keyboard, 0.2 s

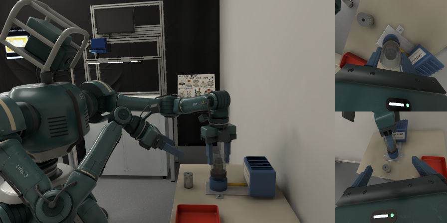R 12 290 823, 80 57 18, 22 1 -98, 110. L 160 348 852, 0 100 0, 96 0 30, 52. Base. Camera 457, -1 20 98, 100 4 0

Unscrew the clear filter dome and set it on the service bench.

L> r23 x9
